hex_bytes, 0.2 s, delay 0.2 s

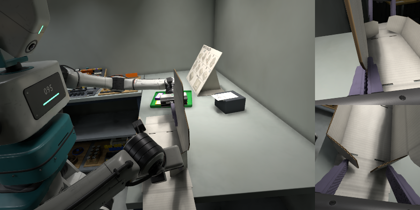R -20 420 429, 11 77 62, 98 -19 6, 87. L 49 407 685, 3 37 -93, -100 0 -3, 3. Base. Camera 467, -4 42 91, 100 10 0

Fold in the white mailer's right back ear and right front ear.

8008008008008008008CE800800800800800800FFF800800800
